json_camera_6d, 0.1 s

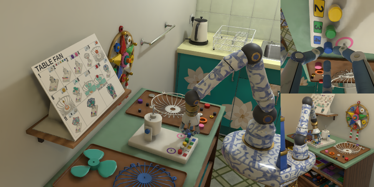R 260 199 1607, 7 71 70, -67 -49 56, 27, tips 0 -17 148, 18 12 148, -22 12 147. Base. Camera 1007, 2 -88 -47
{"arm": {"position": [0.260, 0.199, 1.607], "rotation": [-0.736, 0.511, -0.444, -0.673, -0.486, 0.558], "gripper": 0.027, "thumb": [0.000, -0.017, 0.148], "index": [0.018, 0.012, 0.148], "middle": [-0.022, 0.012, 0.147]}, "base": [0.000, 0.000, 0.000]}

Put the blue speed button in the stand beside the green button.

{"arm": {"position": [0.260, 0.206, 1.610], "rotation": [-0.737, 0.509, -0.445, -0.673, -0.486, 0.557], "gripper": 0.024, "thumb": [0.000, -0.015, 0.148], "index": [0.017, 0.010, 0.148], "middle": [-0.022, 0.012, 0.147]}, "base": [0.000, 0.000, 0.000]}
